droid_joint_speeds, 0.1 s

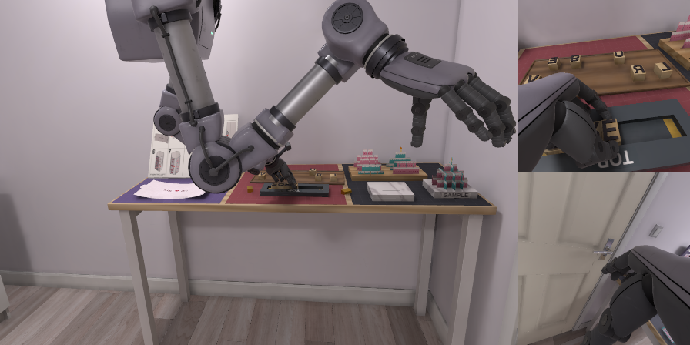R joints 5 0 128 -29 -88 43, 464 -353 354, 32 -3 -95, 60 -76 23, 96, tips 15 -12 123, 26 105 124, 5 106 125, -16 106 122, -40 102 103. L joints -28 8 91 -41 -45 129, 306 402 32, 50 -9 -86, -4 -100 8, 17, tips 14 -23 124, 22 -66 126, 5 -45 63, -12 -43 56, -28 -40 51. Torso joints 697. Base. Camera 178 -827 462, 0 96 -29, 100 -2 -6

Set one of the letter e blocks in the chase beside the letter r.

[0.00, 0.00, 0.00, 0.00, 0.00, 0.00, 0.00, 0.000, 0.000, 0.000, 0.000, 0.000, 0.000, 0.000, 0.000, 0.000, 0.000, 0.000, 0.000, 0.000, 0.000, 0.000, 0.00, 0.00, 0.00, 0.00, 0.00, 0.00, 0.81, -0.011, 0.012, 0.001, 0.000, -0.022, 0.001, 0.000, 0.000, 0.000, 0.000, 0.000, 0.000, 0.000, 0.000, 0.000, 0.000, 0.000, 0.000, 0.00]
